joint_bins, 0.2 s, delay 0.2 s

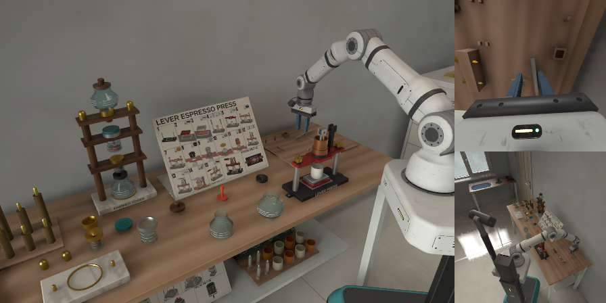R joints 60 60 71 0 50 -110, 393 -581 57, 0 1 -100, 76 -65 -1, 32. Torso joints 539. Base. Camera 536 899 717, 13 -87 -47, -99 -13 -2

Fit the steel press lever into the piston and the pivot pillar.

128 128 129 127 125 127 75 128 128 128 128
